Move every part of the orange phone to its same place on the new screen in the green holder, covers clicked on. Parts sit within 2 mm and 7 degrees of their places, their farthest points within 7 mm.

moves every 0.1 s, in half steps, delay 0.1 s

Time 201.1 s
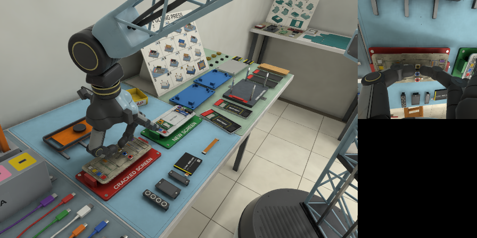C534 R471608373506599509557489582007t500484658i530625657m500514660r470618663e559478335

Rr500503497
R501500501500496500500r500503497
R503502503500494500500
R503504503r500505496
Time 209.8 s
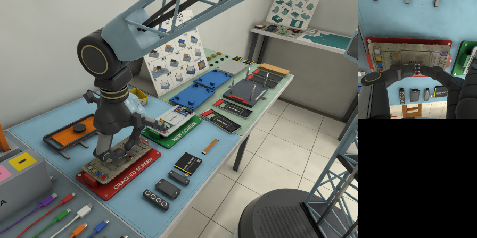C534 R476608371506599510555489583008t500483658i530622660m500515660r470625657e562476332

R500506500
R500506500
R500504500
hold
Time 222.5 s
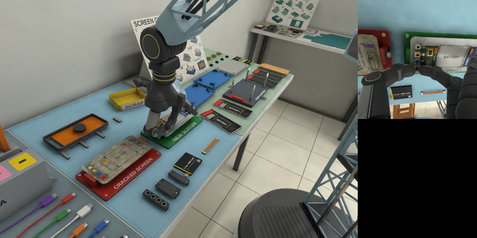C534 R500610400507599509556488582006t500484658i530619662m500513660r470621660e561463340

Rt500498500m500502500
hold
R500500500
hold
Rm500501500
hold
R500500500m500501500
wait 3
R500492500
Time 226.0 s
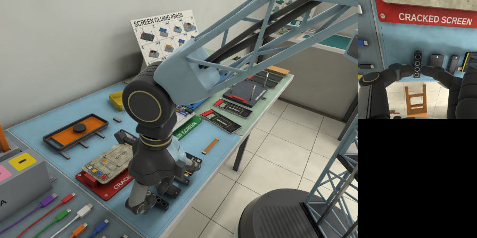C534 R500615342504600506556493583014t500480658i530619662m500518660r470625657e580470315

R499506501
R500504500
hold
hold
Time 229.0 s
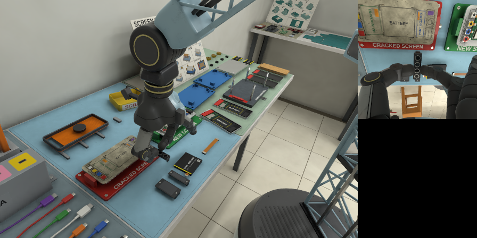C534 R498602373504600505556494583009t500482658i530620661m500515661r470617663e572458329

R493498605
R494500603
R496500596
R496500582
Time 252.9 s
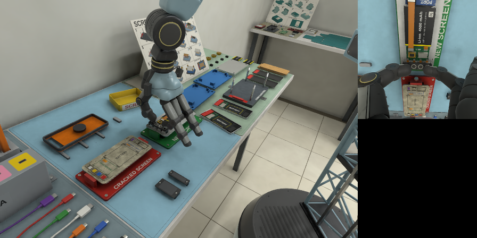C534 R495606404500600500583500444025t500475658i530623659m500523660r470624658e554439422

R500502500r500502498
R500506500r500503498
R500510500r500504496
R500510500r500502498
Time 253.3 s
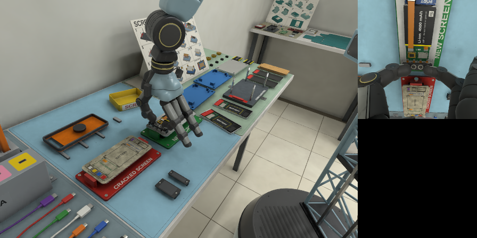C534 R495607404500600500583500444025t500475658i530623659m500523660r470624658e553439422

R500512500
R500518500
R501524499
R503526500t500499501m500502502
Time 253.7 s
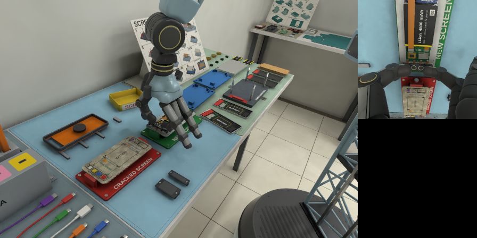C534 R495608404499600500583501444023t500476656i530623659m500522658r470625657e553440421

R503528500499498499500m500502503
R503528500t500500501i500502498m500499501r500498501
R503528500t500503501i500498501m500494500r500494505
Rt500507499i500495504m500488497r500493506
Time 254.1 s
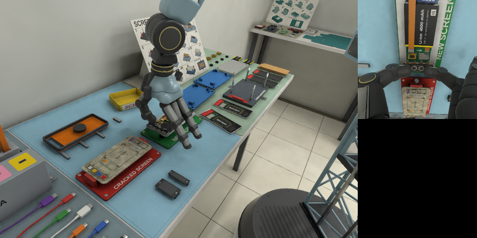C534 R495608404499600500583501444021t500476654i530621661m500521656r470622659e552441422

R504520499t500508499i500493505m500486496r500492506
R506508497i500494504m500492498r500492506
R506494497t500501503i500496503m500500502r500492506
R503484497t500493506i500515488m500512507r500509493
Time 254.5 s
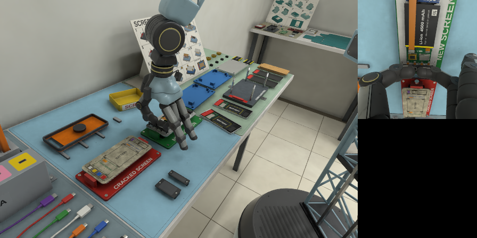C534 R495608404500600500583500444002t500483653i530607671m500509653r470613666e553441422

R500478500t500490506i500519485m500514507r500512491
R500478500t500493503i500514488
Ri500505496
R500496500i500502498
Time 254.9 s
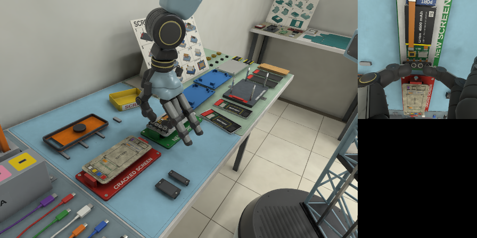C534 R495604403500600500583500444024t500475658i530624658m500522660r470625657e554438423

Ri500501499
hold
R501498499t500499500m500501500
R503492494t500496500m500504500
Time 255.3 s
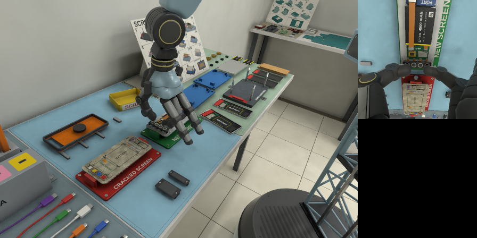C534 R495604403500600500583500444025t500475658i530625657m500523660r470625657e554438423

R505486486t500492500m500508500
R512488467t500490501m500510500e507484470
R521494450t500490504m500510503
R527498429
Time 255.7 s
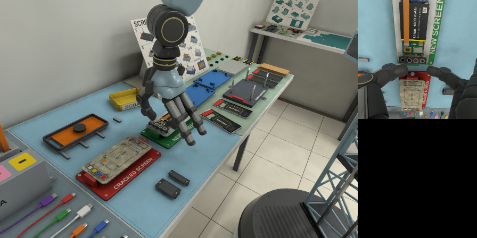C534 R498602397500600500583500444044t500466659i530625657m500533661r470625657e555435418

R531500419
R536500412t500498501
R537500410
R537504410
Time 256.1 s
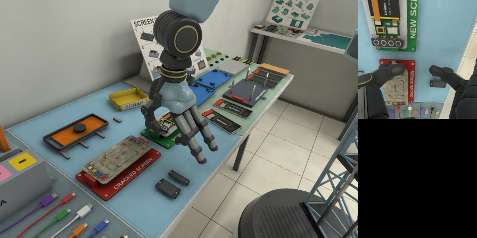C534 R505602379500600500583500444051t500461662i530625657m500536663r470625657e556433405

R534510413
R530520426
R525532440
R515544462
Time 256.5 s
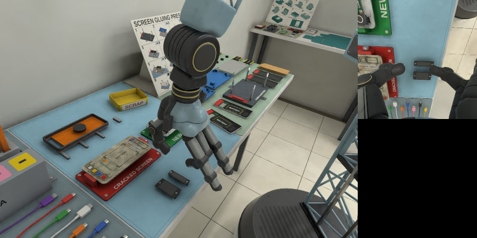C534 R511606364500600500583500444051t500461662i530625657m500536663r470625657e556435392

R508552477
R504536493
hold
R500498500
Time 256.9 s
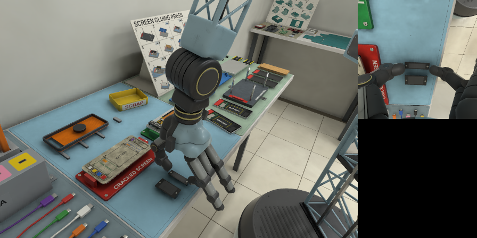C534 R512614361500600500583500444052t500461662i530625657m500536663r470625657e553440388

hold
hold
hold
R500502500
R500506500500502500500
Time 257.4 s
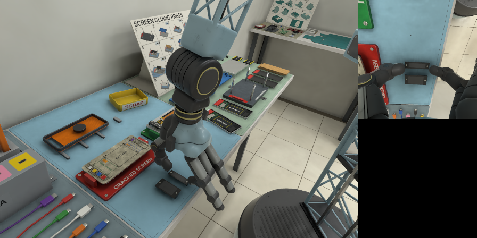C534 R513613361500600500583500444052t500461662i530625657m500536663r470625657e553440388

R500508500
R500506500
R500506500
R500506500
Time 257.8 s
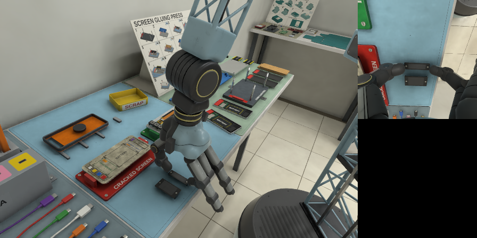C534 R512615361500600500583500444052t500461662i530625657m500536663r470625657e553441387

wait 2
Rt500500499
hold
Rt500502497m500499498
Rt500505497m500495497
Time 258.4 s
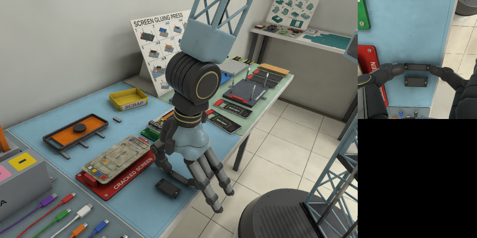C534 R512616361500600500583500444050t500463660i530625657m500535662r470625657e552441387

hold
Rm500496499
Rt500500501i500498502m500498499r500499501
Ri500493506m500497499r500496503
Rt500501500i500493506r500494505
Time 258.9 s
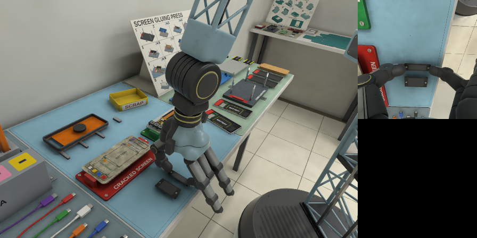C534 R512616361500600500583500444048t500463660i530624658m500535661r470624657e552441387

Ri500493505r500495504
Rt500502499i500494504m500498499r500493506
Ri500494504r500493505
Ri500496503r500496503
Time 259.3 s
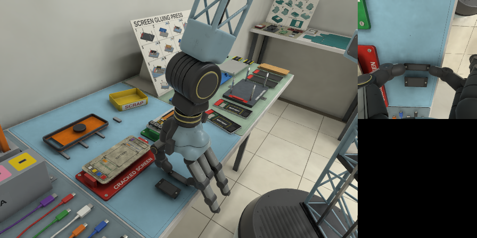C534 R512616361500600500583500444048t500463660i530615665m500534661r470617664e552441387

hold
R500498500i500498502m500497499r500498501
R500494500
R500486500
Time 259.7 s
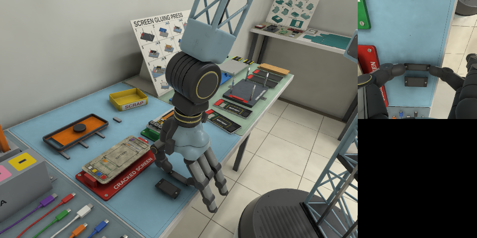C534 R512615360500600500583500444048t500463660i530611668m500535661r470612667e553441387

R501476501
R502462507
R500450517e521462515
R499454535
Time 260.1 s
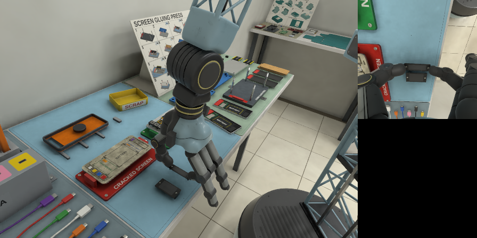C534 R513608362500600500583500444048t500463660i530611668m500535661r470611667e556435390

R499464555
R501480579
R501488593
R501496599
